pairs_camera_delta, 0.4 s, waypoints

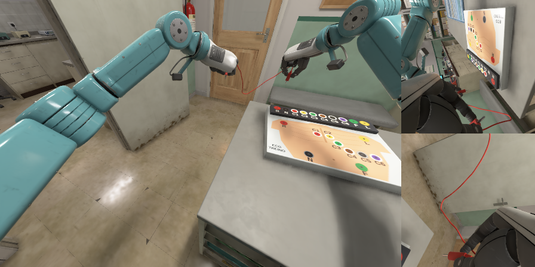R 341 -228 510, 34 32 88, -75 -48 46, 0, tips 16 37 124, 16 58 125, 7 45 63. L 89 -212 464, 29 -12 95, -94 -25 25, 0, tips 16 -36 124, 16 -58 125, 7 -45 63. Base. Head 0 43. Camera 388, 0 -73 -68

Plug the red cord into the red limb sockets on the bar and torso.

R: position x=+3 y=+6 z=+5 thumb thumb_x=+1 thumb_y=+16 thumb_z=-6 index index_x=+3 index_y=-15 index_z=-6 middle middle_x=+0 middle_y=+0 middle_z=+0 | L: position x=+6 y=+4 z=+3 thumb thumb_x=+3 thumb_y=-11 thumb_z=-3 index index_x=+2 index_y=+11 index_z=-4 middle middle_x=+0 middle_y=+0 middle_z=+0 | base forward=+0 left=+0 turn_left=+0.0 | head pan=+0.1 tilt=-0.1
